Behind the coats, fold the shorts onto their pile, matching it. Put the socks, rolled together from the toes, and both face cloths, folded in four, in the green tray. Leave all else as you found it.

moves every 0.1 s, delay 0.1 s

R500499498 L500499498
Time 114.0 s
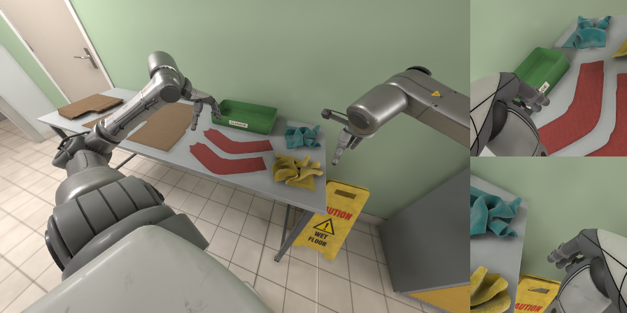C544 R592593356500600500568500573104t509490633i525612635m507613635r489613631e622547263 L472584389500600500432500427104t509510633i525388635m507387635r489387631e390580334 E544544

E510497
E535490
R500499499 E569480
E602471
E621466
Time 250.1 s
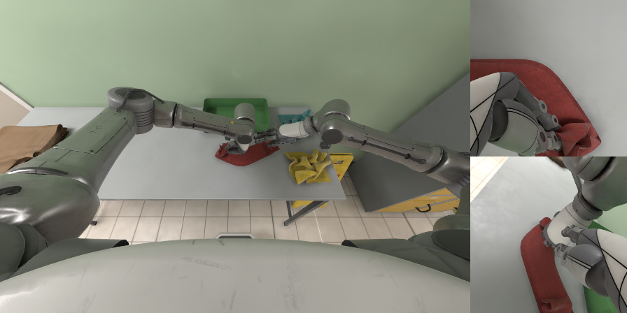C557 R548635347499600500405500530039t530605601i529655605m505665610r481657606e640580285 L492656362436571529435430529000t517458636i526444636m507444636r489449632e430574334 E500557

Lt500492495i498499498m500495499r500486501
L500499499t498510499i499490500m500488500r500484500
L500498498t498513499i500489499m500487500r500489499
L500497498500500499500t498515500i500487499m500489500r500492499
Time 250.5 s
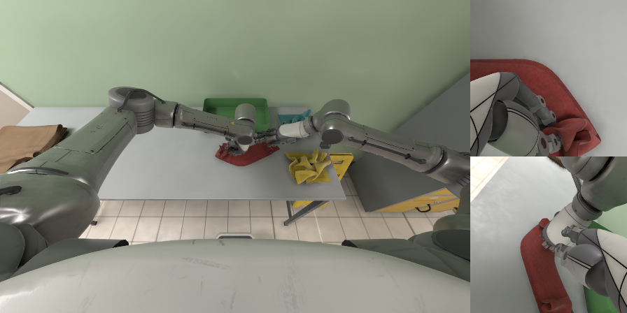C557 R548635347499600500405500530039t530605601i529655605m505665610r481657606e640580285 L492656361435570530436429530013t516464634i524435636m506434635r489433631e431574334 E500557

L500497499499500498500t499506500i500494500m500495501
L501496499498500497500t500501500m500499500
L501494498498500496500
L502492497498500494500
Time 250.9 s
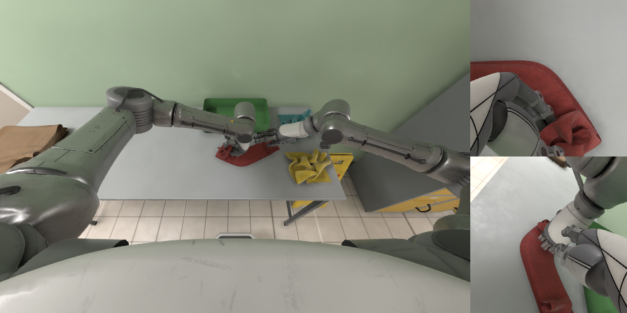C557 R548635347499600500405500530039t530605601i529655605m505665610r481657606e640580285 L493655361438573528434432531024t515470634i524429636m506429635r489429631e429574334 E500557

L502491497497499492500
L501488498495499490500
L500485498494500488500
L497482500494500486500
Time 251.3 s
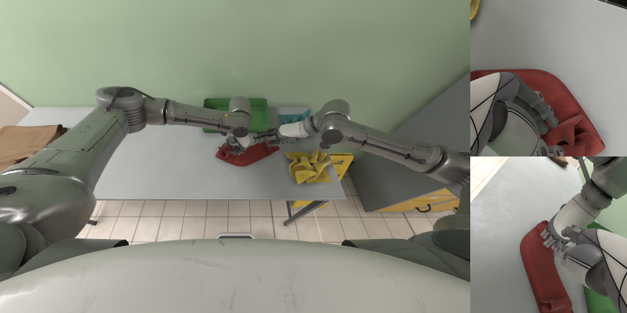C557 R548635347499600500405499530039t530605601i529655605m505665610r481657606e640580285 L494652360447581524426442534024t515470634i524429636m506430635r489429631e425573334 E500557

L495481501493500485500
L491484502494500488500
L486489504496499492500
L478490506497499493500
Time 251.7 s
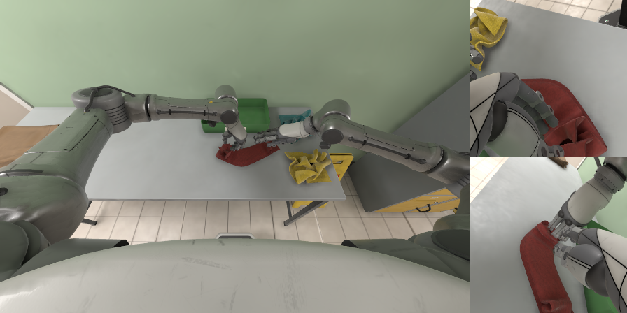C557 R548635347499600500405500530039t530605601i529655605m505665610r481657606e640580285 L492645361464592517417460538024t515470634i524429636m506430635r489429631e412571331 E500557

L471488508496499492500
L466488509496499491500
R498499499 L465489510496498491500
L465491510496498491500
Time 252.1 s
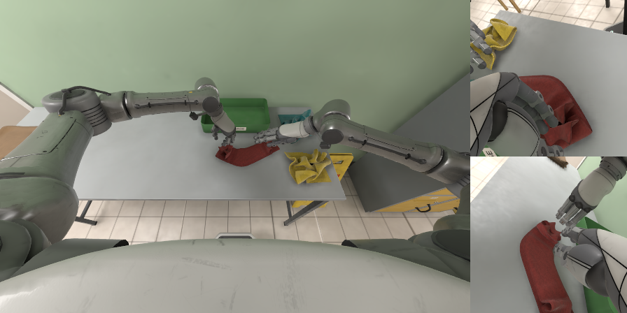C557 R548635347499600500405499530039t530605601i529655605m505665610r481657606e640580285 L480641365475596511412473538024t515470634i524429636m506430635r489429631e399570326 E500557

L466493510495498490500e475496487
L466495509496498490500
L465495510496498491500
L465496509496497492500
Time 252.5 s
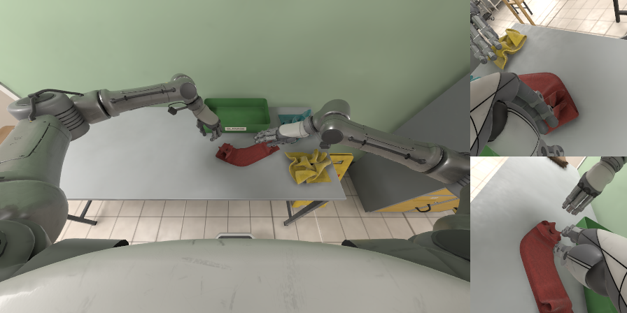C557 R548635347499600500405500530039t530605601i529655605m505665610r481657606e640580285 L468639368487599506408486537024t515470634i524429636m506430635r489429631e390569321 E500557

L466497509496497492500
L472498507498498493500
L479499505498498495500
L488499502
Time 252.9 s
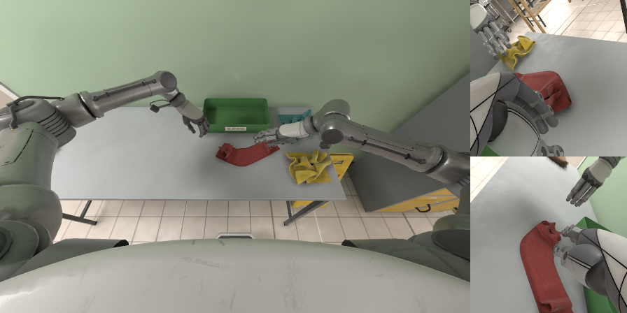C557 R548635347500600500405500530039t530605601i529655605m505665610r481657606e641580286 L455638372499600501406499534024t515470634i524429636m506430635r489429631e383570315 E500557

hold
L500499499
hold
hold
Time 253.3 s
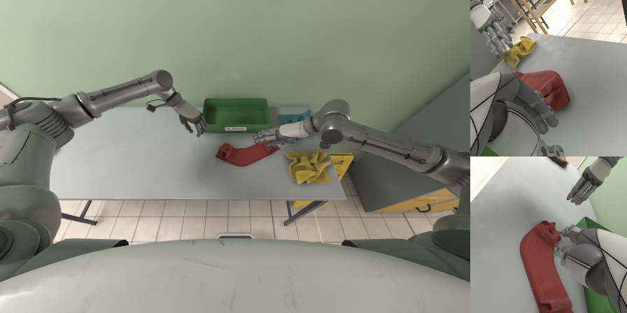C557 R548635347500600500405500530039t530605601i529655605m505665610r481657606e641580286 L454638372499600500406499533024t515470634i524429636m506430635r489429631e382570314 E500557

hold
hold
hold
L501499499
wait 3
L503501498500501499500t500497500i501503499m500502500r500503500
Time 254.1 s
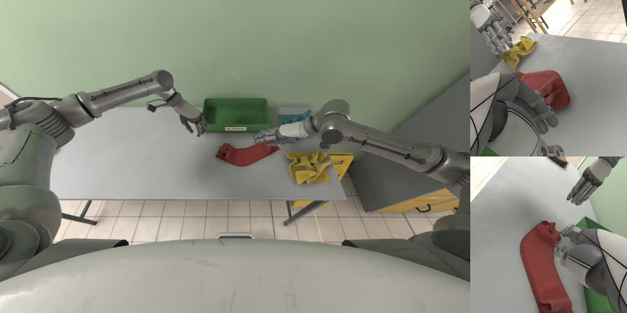C557 R548635347500600500405500530039t530605601i529655605m505665610r481657606e641580286 L455638372499600500406499533024t515470634i524429636m506430635r489429631e383570315 E500557

L507502498t500495499i500503499m500501500
L513504498500502498500t500499500i500502500r500501500
L517505497499503498500t500499500r500501500
L521508496499504497500t500494498i500503499m500501499
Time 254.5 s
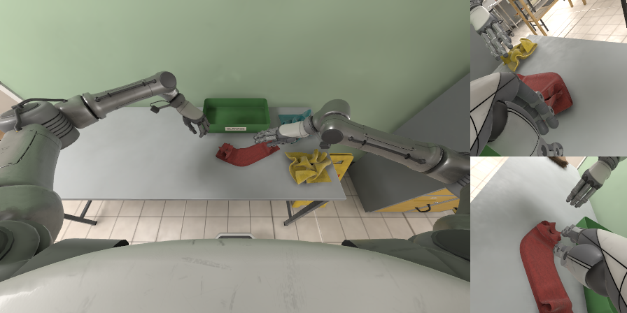C557 R548635347500600500405500530039t530605601i529655605m505665610r481657606e641580286 L459640372502600499407502536019t516467634i525432635m506431635r489431631e385572316 E500557

L524511495499504497500t500501500i500501500m500499500e517509509
L524513494499504497500t500497499i500503499m500501500
L524514494499504497500t500493498i499504499m500502500r500499500
L522516492499503497500t501490497i499505498m500503499
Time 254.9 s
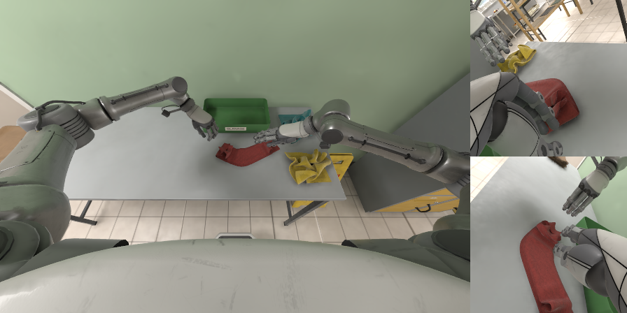C557 R548635347500600500405500530039t530605601i529655605m505665610r481657606e640580286 L470645370506600497409506542012t517462632i524436634m506432634r489432631e392577319 E500557

L521516491499502497500t500493498i500503499
L520518490499501497500t498509503i501495502m500499501
L518519490
L515518491
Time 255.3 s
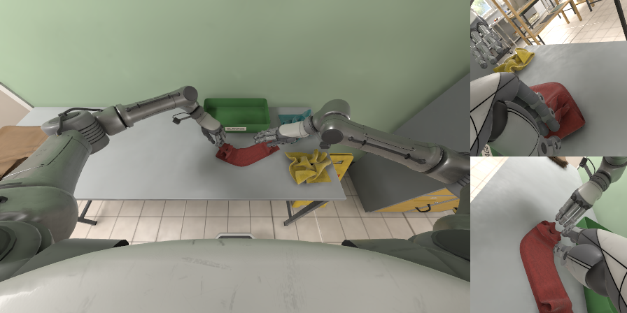C557 R548635347500600500405500530039t530605601i529655605m505665610r481657606e640580286 L478653366509599495410510543015t516464634i525434635m506432635r489431631e397583320 E500557

L513514493
L509510494i500499500
L506507495
L503503497
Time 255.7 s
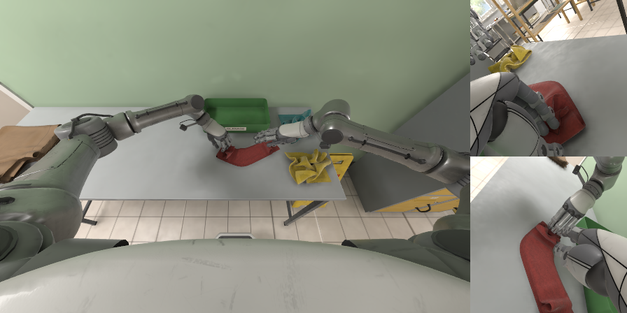C557 R548635347500600500405500530039t530605601i529655605m505665610r481657606e640580286 L483658364509599495410510543019t516467634i525432635m506432635r489431631e399586319 E500557

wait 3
L499500499
hold
L500500499
L500500499i500499500
hold
hold
L500500499
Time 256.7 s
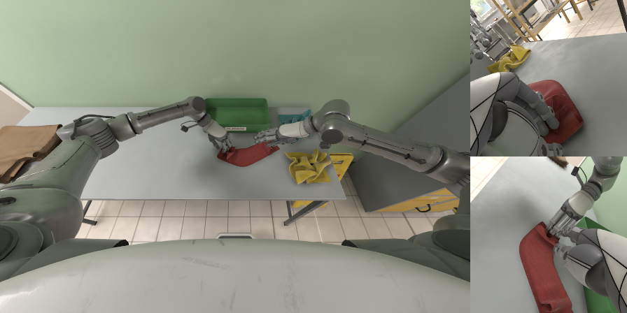C557 R548635347500600500405500530039t530605601i529655605m505665610r481657606e640580286 L483658364509599496410510543019t516467634i525432635m506432635r489431631e400587319 E500557

L500501499
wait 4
L499500499
L499501499i500498501
hold
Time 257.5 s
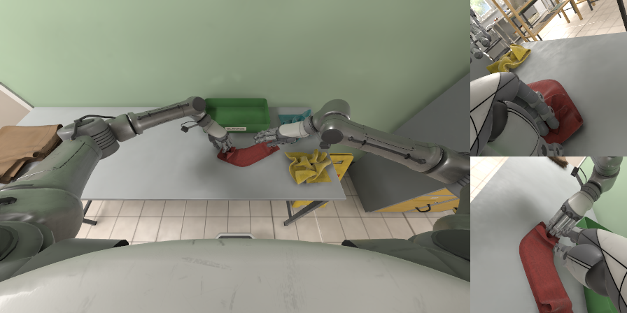C557 R548635347500600500405500530039t530605601i529655605m505665610r481657606e640580286 L483659364509599496410510543019t516467634i525432635m506432635r489431631e400587319 E500557

hold
hold
hold
hold
hold
Li501499500
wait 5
Li500498501
hold
hold
L500500499500500499500i499499500
L499501499499500497500
L499501499497500494500
L498501499496500492500
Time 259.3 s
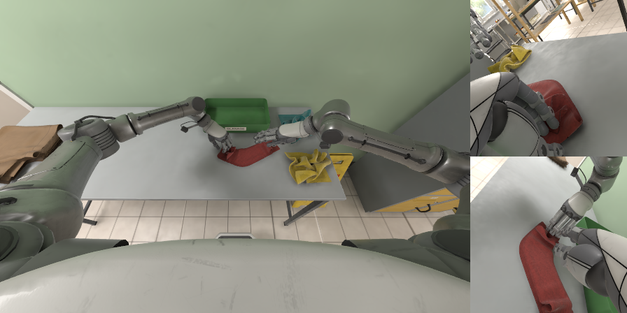C557 R548635347500600500405500530039t530605601i529655605m505665610r481657606e640580286 L483659364512599494411513543019t516467634i524432635m506432635r489431631e400589319 E500557

L498502499496500491500
L498501500496499492500
L499501499497500493500i501499500
L499501499498500496500
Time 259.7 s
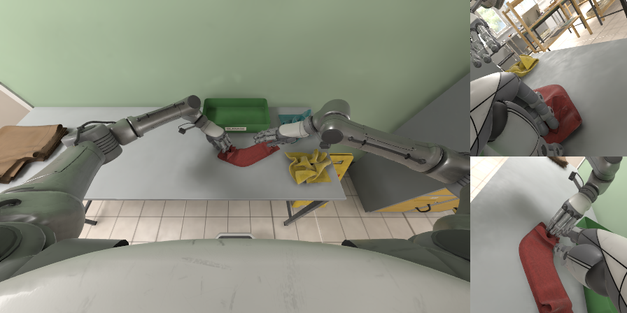C557 R548635347500600500405500530039t530605601i529655605m505665610r481657606e640580286 L483659364524597489413526541019t516467634i524432635m506432635r489431631e401592317 E500557

hold
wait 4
Lt500498500i500501500m500502500r500502500
L501499498499500498500t501495500i500504500m500504500r500505500
L501499498499500497500i500504500m500505500
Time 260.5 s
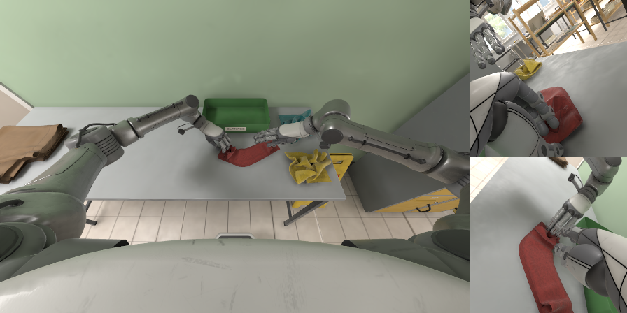C557 R548635347500600500405500530039t530605601i529655605m505665610r481657606e640580286 L483659364526596488414529541017t516466634i525432635m506433635r489432631e401593317 E500557

L502499498498500496500t501496500i500504500m500505500r500505500
L502499497498500496500t501496500i500504500m500505500r500505500
L502499498498500496500t501496500i500504500m500505500r500505500
L501499498498500496500t501496500i500504500m500505500r500505500
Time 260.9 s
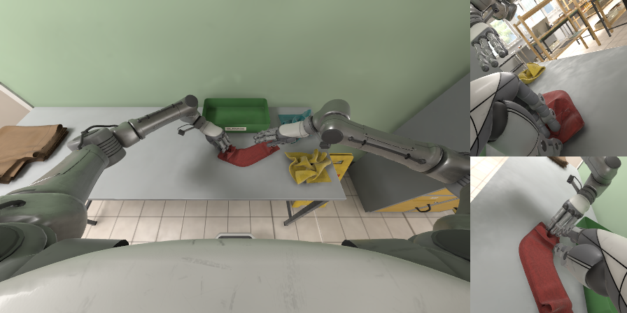C557 R548635347500600500405500530039t530605601i529655605m505665610r481657606e640580286 L484659364531594485415534540006t517461634i525438635m506439635r489438631e402594316 E500557

L501500498498500496500t501496500i500504500m500505500r500505500
L501500498498500496500t501496500i500504500m500505500r500505500
L501499499499500496500t501496500i500505500m500505500r500505500
Lt501495500i500505500m500505500r500504500
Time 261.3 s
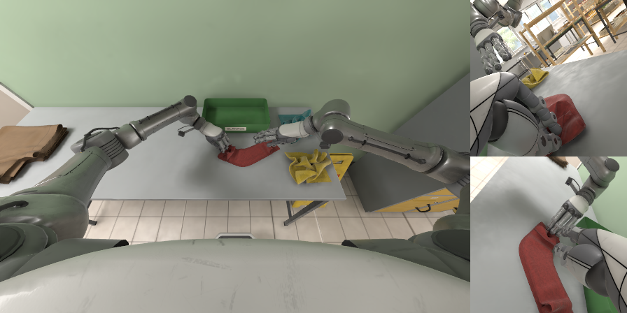C557 R548635347500600500405500530039t530605601i529655605m505665610r481657606e640580286 L485659363537591482418541539000t517456635i525443635m506445636r489445631e403597316 E500557

L500501498500500499500t501494500i500505499
Lt501490497i498506498m500504498
Lt503477491i496513495m499508496
Lt504466483i495519491m499510494
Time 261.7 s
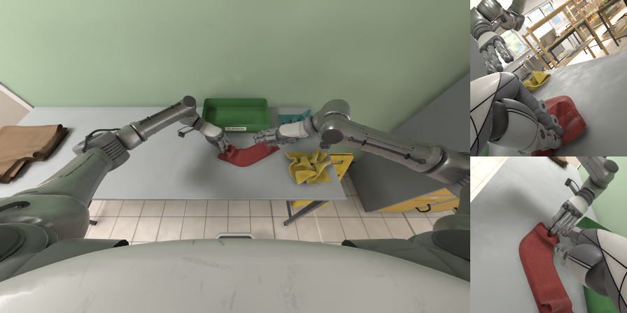C557 R548635347500600500405500530039t530605601i529655605m505665610r481657606e640580286 L485659363538591482418542539000t518455636i526445636m507448636r489448631e403597315 E500557

Lt504467483i495521490m499510494
L500499499t504468483
Lt504469484
Lt504470484
Lt504470484
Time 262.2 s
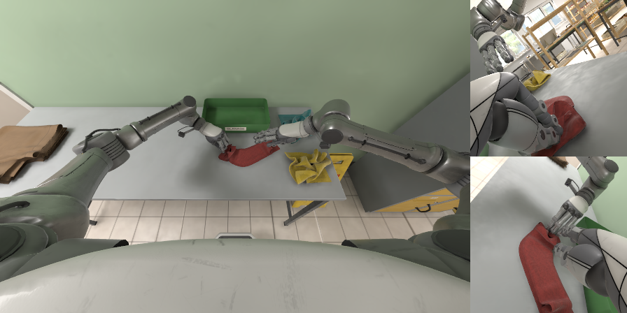C557 R548635347500600500405500530039t530605601i529655605m505665610r481657606e640580286 L485659363538591482418542539000t518450634i526444636m507452634r489448631e403597315 E500557

L499499499t503471485i495520491m499506496r500499500
L499498499500500501500t500488493i498507496m500495500r500491501
L499496499t497514500i500488500m500479502r500477501
L500494499501500502500t495528501i502479500m501473503r500474500
L500492499502500504500t495528502i500477500m501476503r500484499
L499489499503500505500t497518500i499486499m499486500r500491499
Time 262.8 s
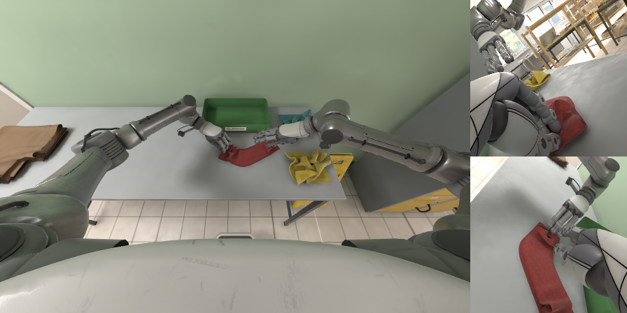C557 R548635347500600500405500530039t530605601i529655605m505665610r481657606e640580285 L485658363536592483417540539024t515469634i526427636m508429636r489424632e402595316 E500557

L499488499503500506500m498492500
L500489498503500506500
L502490498503500507500m500498500
L503491498504500508500
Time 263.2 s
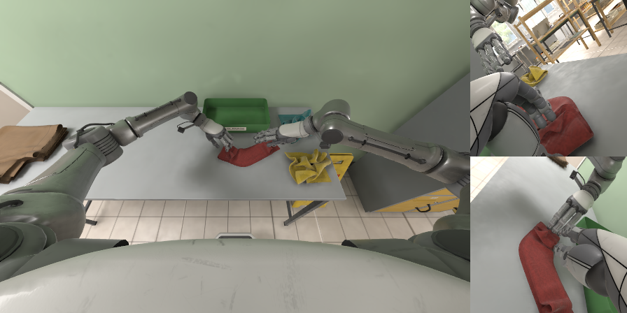C557 R548635347500600500405500530039t530605601i529655605m505665610r481657606e640580286 L485654363528595487414531541045t514480634i525418635m506419636r489419631e399591317 E500557

L504492497504501508500
L505494496504500508500
L505494496504500508500
L506495496504500507500e504488508
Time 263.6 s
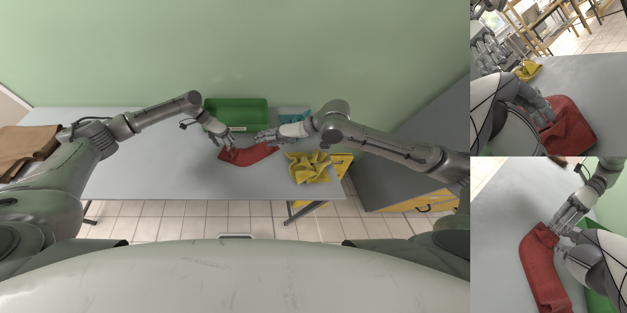C557 R548635347500600500405500530039t530605601i529655605m505665610r481657606e640580286 L486651362516598492411518542045t514480634i525418635m507419636r489419631e399586319 E500557

L506496495504500507500
L507497495504500507500
L506500495504500507500
L506502496503500506500
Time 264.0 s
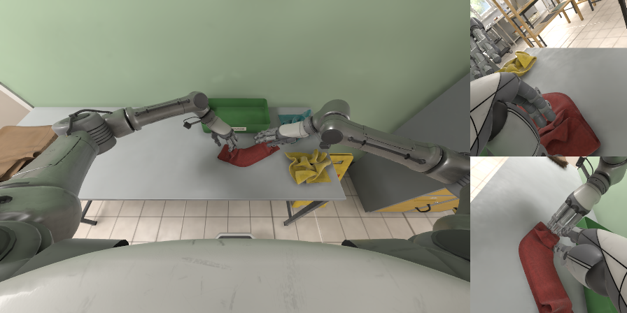C557 R548636347500600500405500530039t530605601i529655605m505665610r481657606e640580286 L489650361506600497410506543045t514480634i525418635m507418636r489419631e400582322 E500557

L504503497503500505500
L503503497502500504500
L502502498501500503500
hold
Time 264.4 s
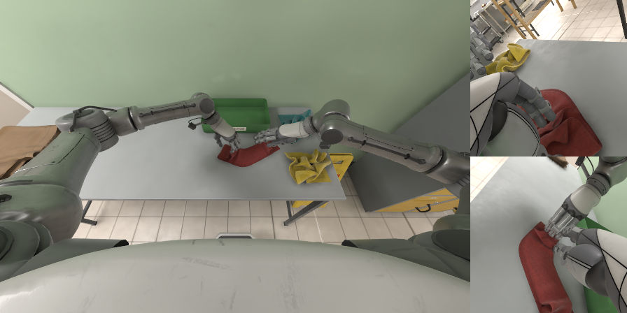C557 R548636347500600500405500530039t530605601i529655605m505665610r481657606e640580286 L490652360498600500410498543045t514480634i525418635m507418636r489419631e402582323 E500557

hold
L500500498501500499500t500501500m500499500r500499500
L502500497t499504500i500496500m500496500r500495500
L504501497500500498500t499507500i500492500m500492500r500492500
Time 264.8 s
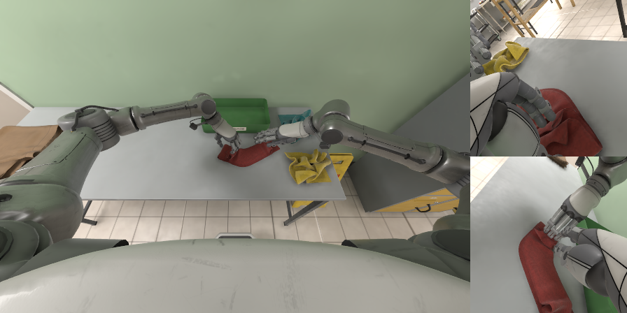C557 R548635347499600500405500530039t530605601i529655605m505665610r481657606e640580285 L491652360498600501410498543046t513480634i525418635m507418636r489418631e402582323 E500557

L505501497499500497500t499509500i500491500m500491500r500490500
L504503497499500497500
L503505498499500498500i500497500r500497500
L501506498499500498500
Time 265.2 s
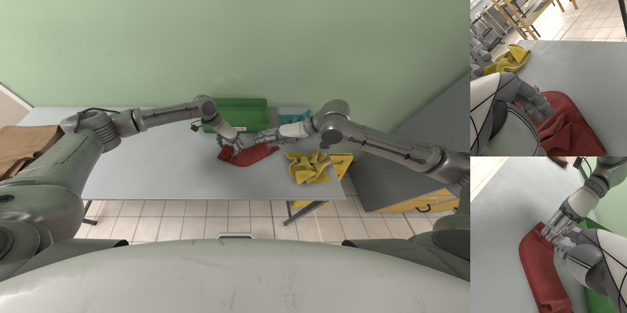C557 R548636347500600500405500530039t530605601i529655605m505665610r481657606e640580286 L493654360501600500410501543065t512489634i525409635m507408636r489407631e403584322 E500557

L500507498
L499507499
L499507499
L500506499
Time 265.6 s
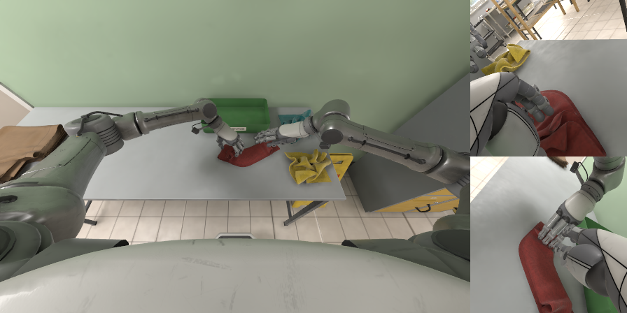C557 R548635347500600500405500530039t530605601i529655605m505665610r481657606e640580286 L493657359503600499410503543066t512490634i525408635m507408636r489407631e404586322 E500557

L500506499
L499505499
L499504499
hold
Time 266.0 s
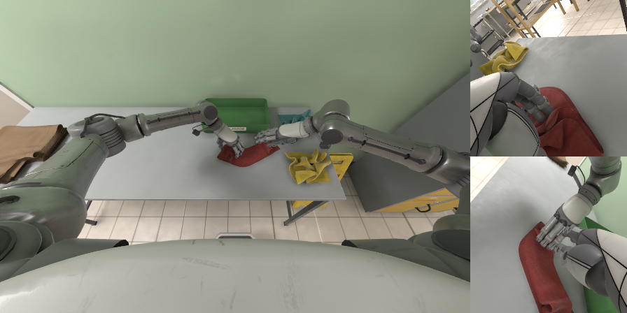C557 R548636347499600500405500530039t530605601i529655605m505665610r481657606e640580286 L493659359503600499410503543066t512490634i525408635m507408636r489407631e404588321 E500557

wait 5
Lt500499500m500501500
L498500499t501495500i500504500m500504500r500504500
L497500500t501492500i500507500m500507500r500507500
L496499500t502490500i500510500m500510500r500510500
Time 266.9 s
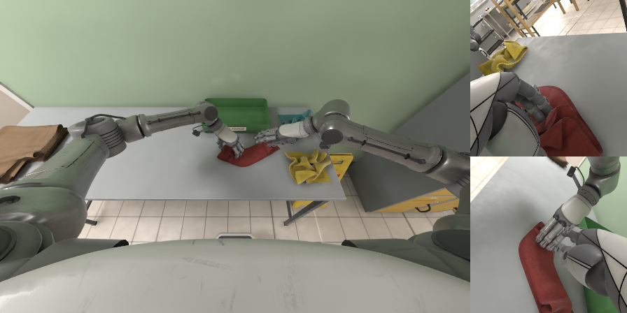C557 R548636347499600500405500530039t530605601i529655605m505665610r481657606e640580286 L493660360503600499410503543061t512487634i525410635m507411636r489410631e404588321 E500557

L496499500t502489500i500511500m500511500r500511500
L496500500t502490501i500511500m500511500r500511500
L497500501t501491501i500511500m500511500r500511500
L497499501t501491500i500505500m500506500r500505500
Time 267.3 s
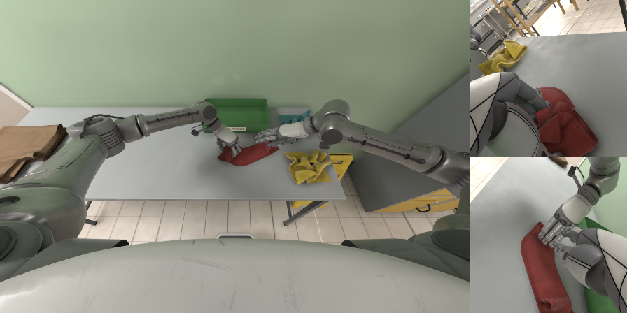C557 R548635347499600500405500530039t530605601i529655605m505665610r481657606e640580286 L492660360503600499410503543035t514475634i525424636m507424636r489424631e404588321 E500557

L497499500t501496500i500505500m500505500r500505500
L496500500t500499499i500501499m500501499r500504500
L496500500t500494498i500505499m500503499r500507500
L496500501t500498500i500502500m500502500r500501500
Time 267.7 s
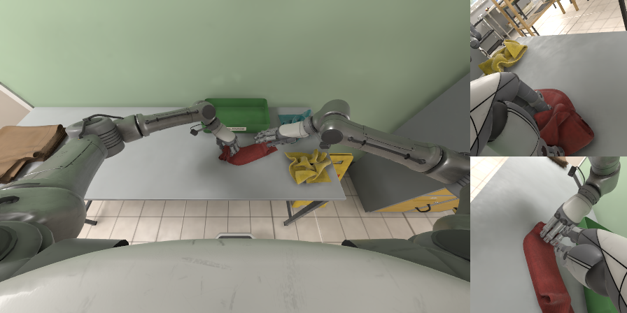C557 R548636347499600500405500530039t530605601i529655605m505665610r481657606e640580286 L491660361503600499410503543025t515470634i525429635m507430636r489430631e403588321 E500557

L496499501t500498500i499500500m500501500r500501500
L496499501t501490498i499505499m499503499r500503500
L496500500t500499500i500501500m500501500r500499500
L496500500t500497500i500502500m500502500r500501500
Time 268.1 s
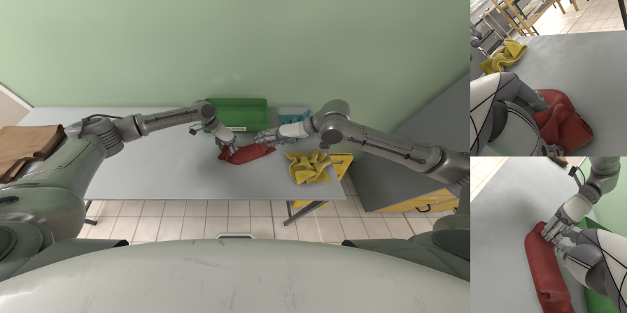C557 R548636347499600500405500530039t530605601i529655605m505665610r481657606e640580286 L489660361503600499410503543017t516465633i524431635m506432635r489434632e403587321 E500557

L496500500t499503501i501500500m500499500r500497500
hold
L498500500
Lt500501500i500501500
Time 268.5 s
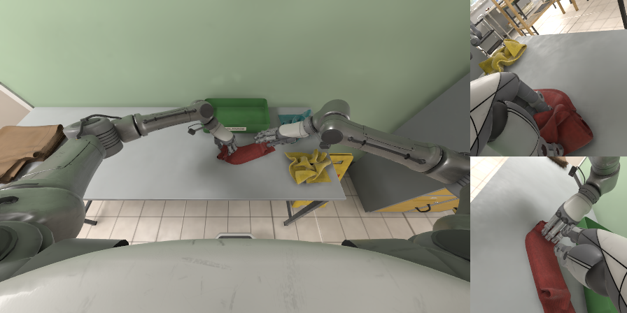C557 R548635347500600500405500530039t530605601i529655605m505665610r481657606e640580286 L488660362503600499410503543021t516468634i525431635m506431635r489431632e402587321 E500557

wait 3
Li499502500
Lm500501500
R499501500
R499504501500499499500
R499509503500498498500 Lt500499500
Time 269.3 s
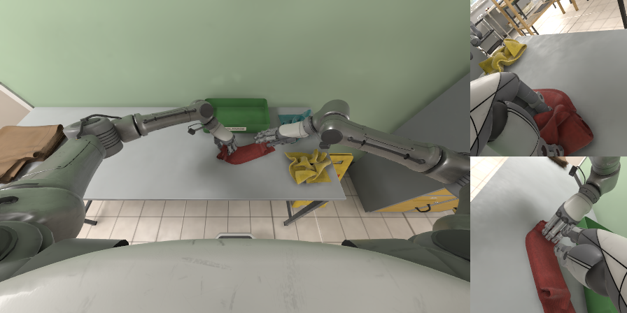C557 R548636347500600500404500530039t530605601i529655605m505665610r481657606e640581286 L488660362503600499410503543021t515468634i525432636m506431635r489431632e402587321 E500557

R499513506499497497500
R499517508499496497500 L499500499499500499500
R499521510499495496500 L499500499499500498500
R499524510500495495500 L499500499499500497500
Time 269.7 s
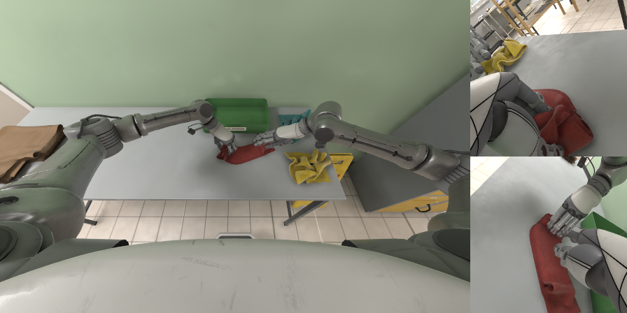C557 R548644350504600498403505524039t530605601i529655605m505665610r481657606e636584290 L488660362504600498410504543020t515468634i525432636m506431635r489431632e402588320 E500557

R498524511500495495500
R497524510499496495500 L499499499499500498500
R497525510499496495500 L499499499499500498500
R498523508500497496500 L499499499499500498500
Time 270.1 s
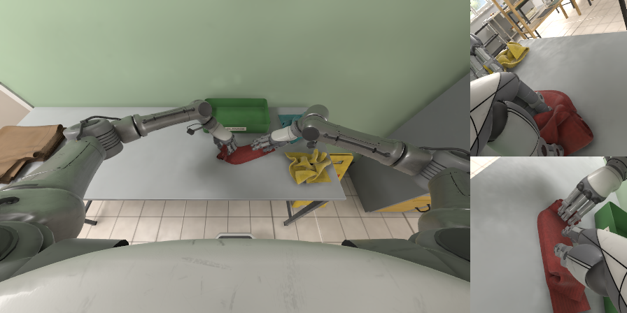C557 R548653354511599497402511519039t530605601i529655605m505665610r481657606e632587294 L488660362507600497410507543020t515468634i525432636m506431635r489431632e402588320 E500557

R499520504 L499499500499500498500t500499499i500500499
R499516501501500499500 L499499499499500498500
R500512499 L499499499499500498500t500498500
R500507499 L499499499499500498500
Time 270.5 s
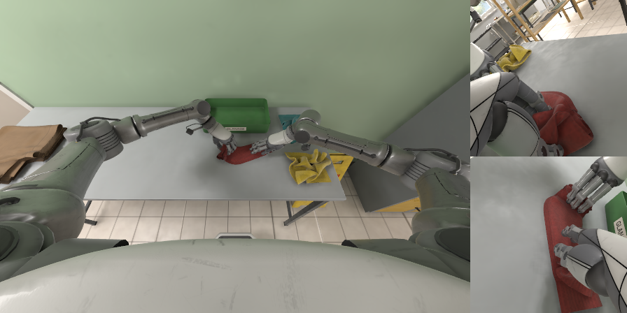C557 R548662356514599498402514517039t530605601i529655605m505665610r481657606e628592296 L488660362510599496410511543020t516468634i525431635m506431635r489431632e402589319 E500557

R500503499
hold
L500500499
Li500501500
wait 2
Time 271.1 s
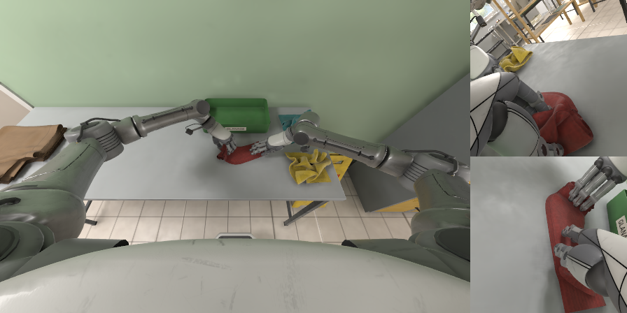C557 R548663357514599498402514517040t530605601i529655605m505666610r481657606e628592296 L488660362511599495410512543020t516467634i525431635m506431635r489431632e402590319 E500557

R502500498
R504500497 Li501501500
R506500497 Lt500499499
R506499497
R506499497 Li500502500
